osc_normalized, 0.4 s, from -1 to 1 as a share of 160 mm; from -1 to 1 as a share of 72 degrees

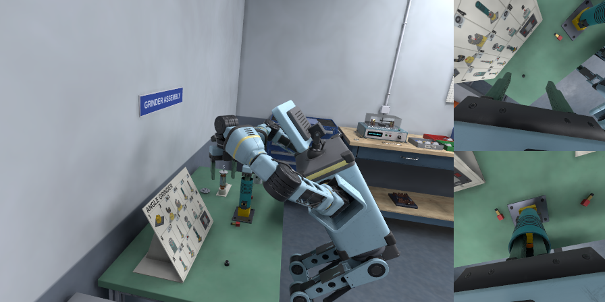R 449 39 164, 1 -1 -100, -2 -100 1, 14. L 521 311 315, -1 1 -100, -87 -49 0, 72. Base. Camera 328 1367 755, 17 -94 -30, -98 -19 7

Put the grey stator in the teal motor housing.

[-0.002, 0.000, 0.012, -0.001, 0.002, 0.000, 0.88, 0.000, 0.000, 0.000, 0.000, 0.000, 0.000, -0.32, 0.000, 0.000, 0.000]
